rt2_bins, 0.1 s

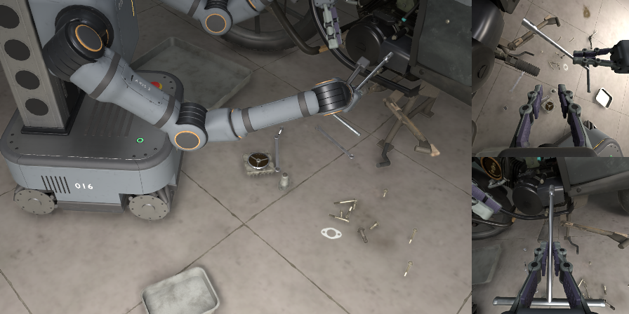R 698 -39 381, 40 76 -51, 77 -58 -26, 10. L 653 101 445, 28 -41 -87, -36 -88 30, 30. Camera 441 -1080 1190, -3 70 -72, 100 5 1

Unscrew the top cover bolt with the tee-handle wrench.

0 127 133 132 127 136 128 255 123 126 130 114 134 140 183
